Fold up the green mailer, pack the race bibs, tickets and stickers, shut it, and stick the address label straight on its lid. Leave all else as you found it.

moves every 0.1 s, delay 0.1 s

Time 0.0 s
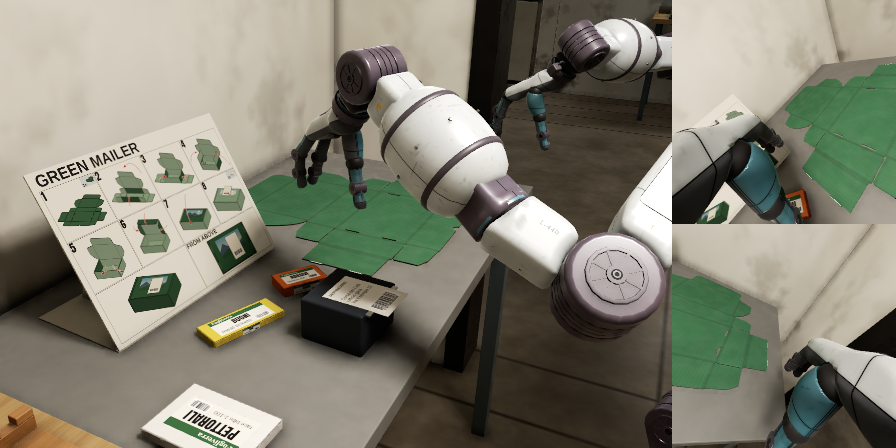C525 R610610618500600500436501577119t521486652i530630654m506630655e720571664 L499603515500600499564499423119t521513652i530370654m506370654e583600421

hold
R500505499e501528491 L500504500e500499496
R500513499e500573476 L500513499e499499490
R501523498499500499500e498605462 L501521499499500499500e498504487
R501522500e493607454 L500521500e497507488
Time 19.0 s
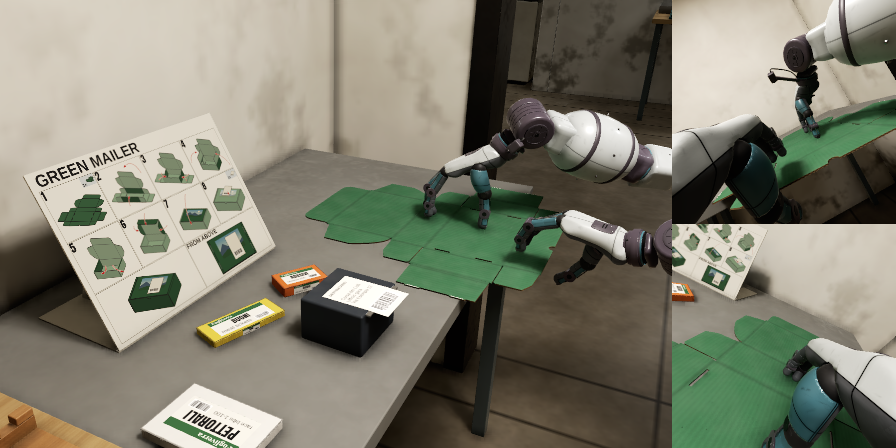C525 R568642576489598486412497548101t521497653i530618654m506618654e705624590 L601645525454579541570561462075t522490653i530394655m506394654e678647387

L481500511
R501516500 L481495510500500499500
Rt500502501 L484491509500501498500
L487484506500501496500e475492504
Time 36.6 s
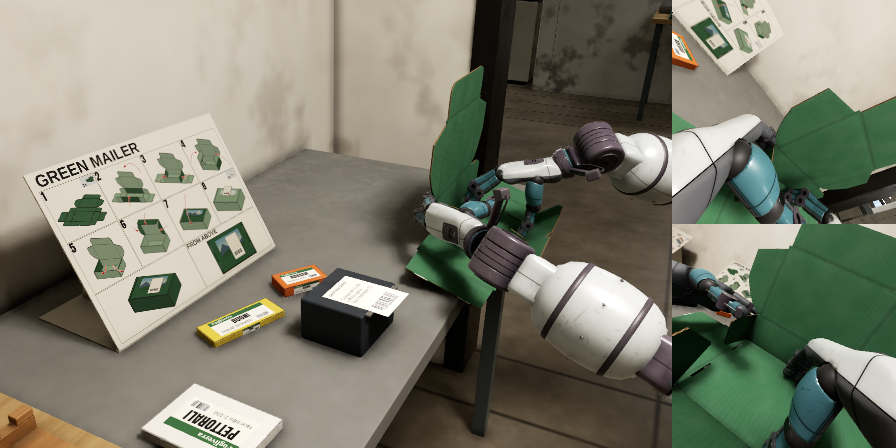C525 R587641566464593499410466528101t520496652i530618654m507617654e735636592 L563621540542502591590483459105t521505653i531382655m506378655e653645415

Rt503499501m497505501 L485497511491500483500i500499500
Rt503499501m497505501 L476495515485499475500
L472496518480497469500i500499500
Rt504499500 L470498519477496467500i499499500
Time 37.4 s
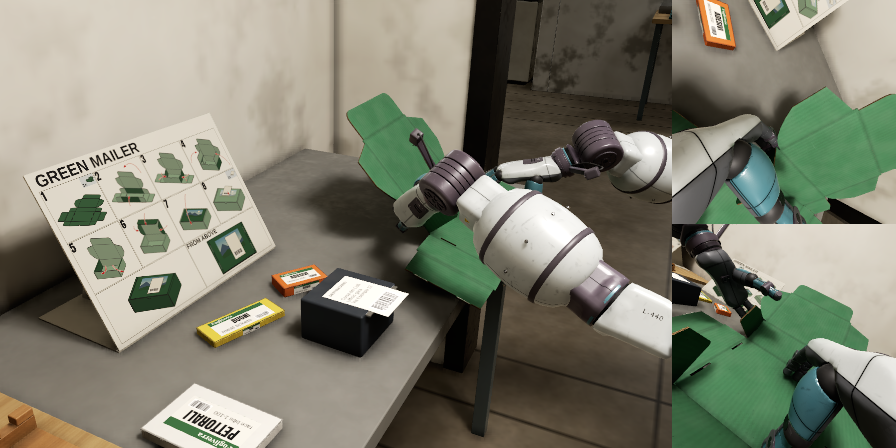C525 R588641566466594499410467528102t522497653i530618654m505621655e734635593 L544619544539515591557419489104t521505653i530379655m506382655e624623421

R497516501499501501500t503499500m499501500 L477501462488503501500
R496517502498501498500 L485497467481509509500
R496518502496501495500t503500500m500500501 L493493475474514515500
R495518502495501494500 L498491481470517518500
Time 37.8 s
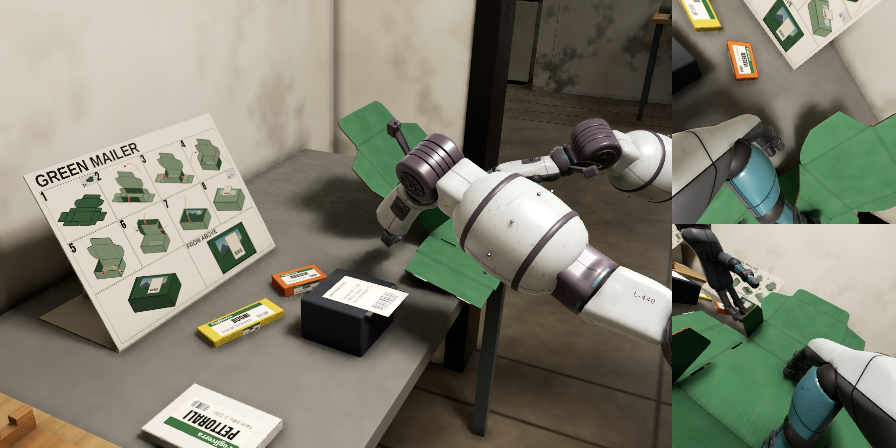C525 R587641566470595497409472529102t521498653i530618654m505621654e732634593 L539619530545540580564423503105t521505653i529380655m506380655e615611415

R495518502495501493500m500499500 L500493483468518519500
R496519502495500493500m500498500 L501492484468518519500
R496519502495500493500m500497500 L502492486469518519500
R497519501495501493500m500497501 L506493489471520519500
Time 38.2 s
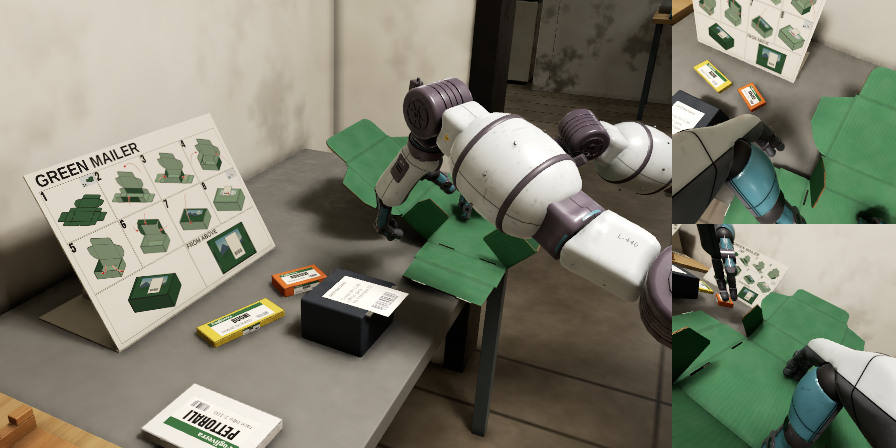C525 R587642567481598491406485530102t522497653i530618654m506621654e726632594 L540617521544579542584447513105t521505653i529380655m506380655e605596415

R497519500495501493500m500496501 L511493495474522520500
R497519500495501494500 L521494507482526520500e492482496
R498519500496500494500m500495501 L530495519492531518500
R500519499497500496500 L538496529502534515500
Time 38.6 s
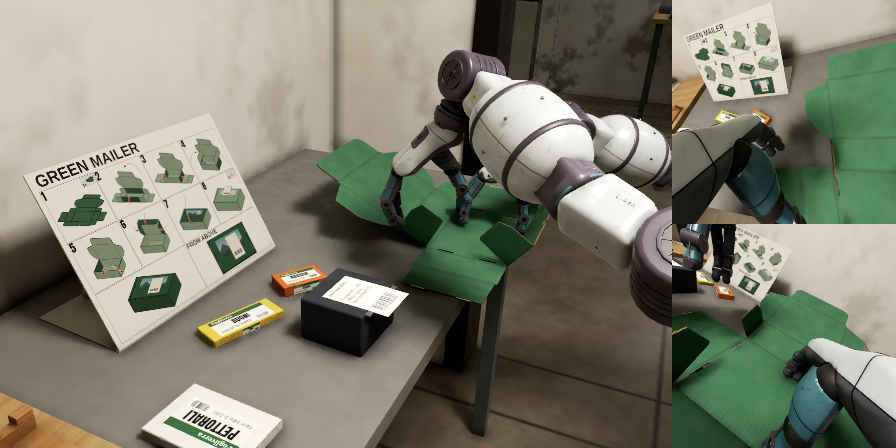C525 R586643567492599485405497531102t522497653i530618654m506620654e720629594 L548614521527596507596474491105t521505653i529380655m506380655e602589414

Rt502501501 L541496537508535512500
Rm499495502 L543497540511536510500
L542497540512535509500
Rt501501500m499494502 L535498534511530507500e506509494
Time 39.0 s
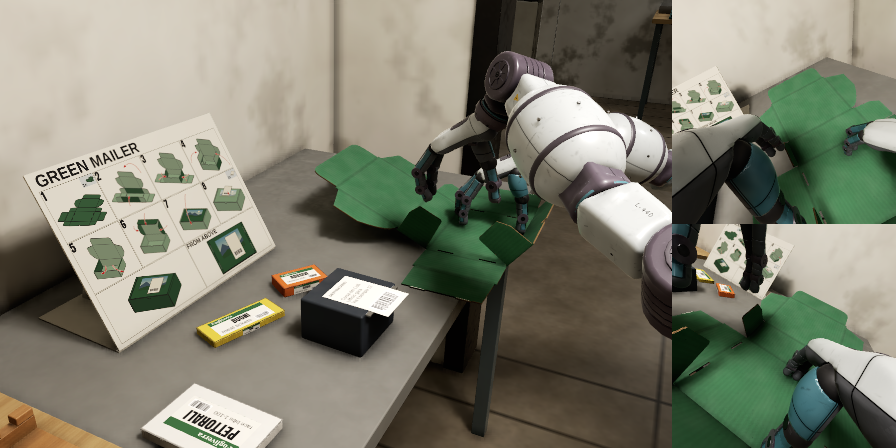C525 R586643567492599485405497531102t522497654i530618654m506620654e720629594 L562612533515599507585491449105t521505653i529380655m506380655e604592411

R501518498m499493502 L526499526509523505500
L513499515506513502500
L504501507
Rt501503501m499493502
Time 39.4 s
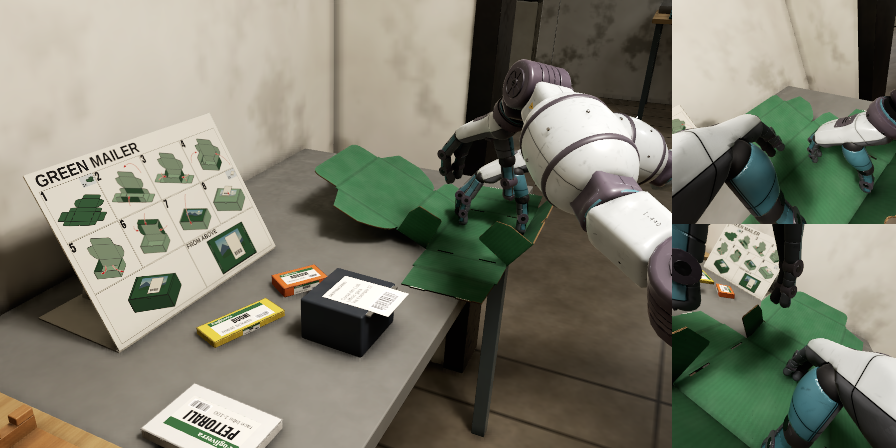C525 R586642567492599486405497531102t522496653i530618654m506620654e720629594 L572611542510599513568503427105t521505653i529380655m506380655e606595410

hold
Rt500503501m500492502 L499503502t500498500m500501500
L501509503500499499500t500495500i500504500m500505500
Rt500504500 L503516504500498499500t500492500i500507500m500508500
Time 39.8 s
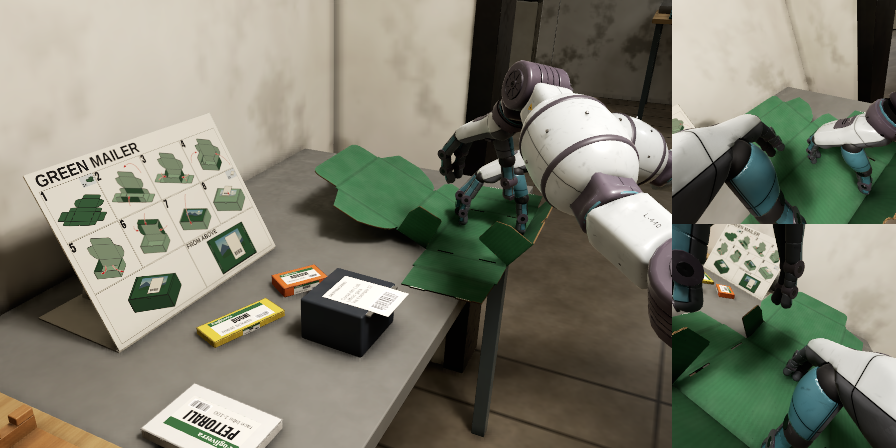C525 R586642567491599486405496531102t522497654i530618654m506619655e720629594 L572612543511598514569502427102t521503653i529380655m506381655e606595410

L504524505500498499500t500490500i500510500m500511500
L505529505500498500500t500489500i500510500m500511500
Rm499491501 L504535504500498500500t500489500i500510500m500511500
Rt500505501 L501538503t500490500i500510500m500505500
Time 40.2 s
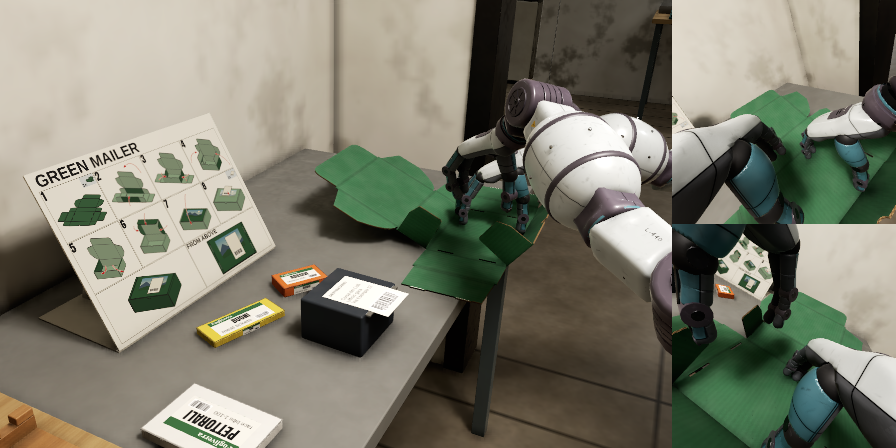C525 R586642567491599486405496532102t522496653i530618654m506620655e720629594 L574621544511598514571502429080t521492653i529391655m506393655e608599410

L499540502t500497500i500503500m500505500
L499539501t500498500i500503500m500503500e508512496
Rt500506501 L499536501t500498500i500502500m500502500
Rm500490500 L498531501t501486499i500510499m500505499
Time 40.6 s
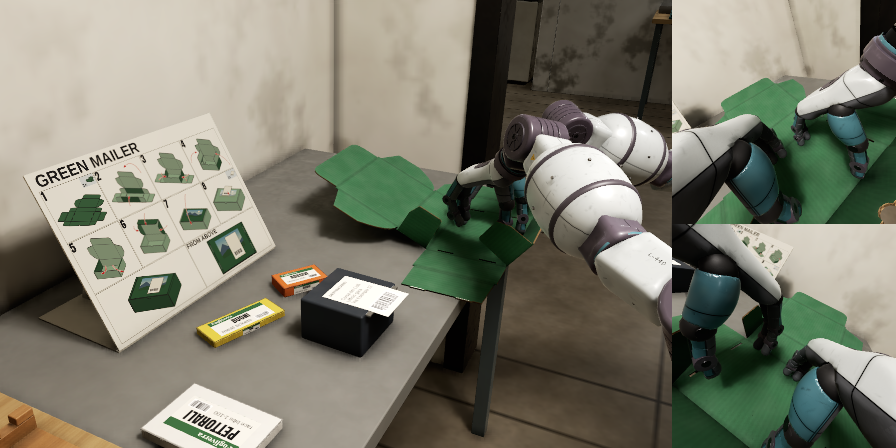C525 R586642567491599486405496531102t522496653i530618654m505619655e720629594 L575638544511598514571502430067t521486653i529398655m506399655e612606409

L499523501t500499500i501501500m500501500
Rt500507501 L498514501
L498507501t499506500
Rm500489501 Li500499500
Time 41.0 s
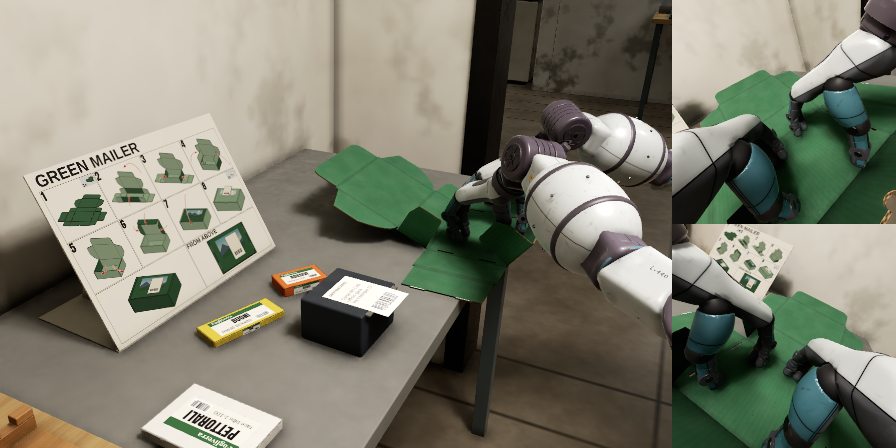C525 R586643567492599485405497531102t522496653i530618654m506620654e720629594 L575643544511598514571503430062t522482653i530400655m506401654e614609408

L499504501500500499500
Rt500508501 Lt500502500m500499500
Lt500502500m500498500
Rt499508501m500488501 Lt500502500
L499507501
Rt499508501 L499510501
Rt499509501m500487501 L499512500t500503501
Rm500487502 L499514500m500498501
